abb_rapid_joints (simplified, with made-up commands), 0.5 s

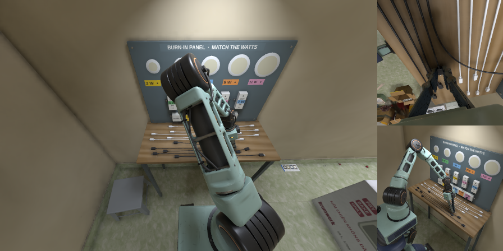R joints -33 49 -49 118 31 25 57, 449 -155 27, 1 -37 -93, 100 2 0, 16. Torso joints 307. Base. Camera 0 133 684, 69 -1 -72, -2 -100 0
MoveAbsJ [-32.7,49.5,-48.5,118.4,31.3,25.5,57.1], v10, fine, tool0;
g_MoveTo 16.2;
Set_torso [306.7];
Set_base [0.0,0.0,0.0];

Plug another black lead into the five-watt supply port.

MoveAbsJ [-35.2,46.8,-51.0,119.6,29.4,26.8,56.8], v30, fine, tool0;
g_MoveTo 8.0;
